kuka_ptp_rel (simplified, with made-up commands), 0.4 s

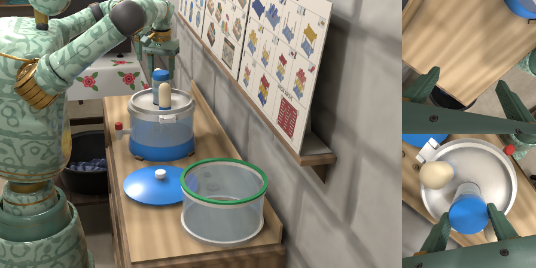R joints 141 12 -113 93 156 -93 36, 471 -21 276, 0 1 -100, -87 50 0, 57. L joints 108 56 -75 108 152 -138 -135, 476 282 248, 0 0 -100, -87 -49 0, 90. Torso joints 241. Base. Camera 221 -1633 848, 21 87 -44, 97 -23 2

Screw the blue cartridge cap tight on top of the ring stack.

R: PTP_REL {A1 -0.15, A2 0.17, A3 -0.12, A4 0.33, A5 -0.37, A6 0.73, A7 38.14}
R: GRIP(54.7)
L: PTP_REL {A1 -0.41, A2 0.05, A3 0.13, A4 -0.06, A5 -0.32, A6 0.14, A7 -0.26}
SET_torso({t1 1.2})
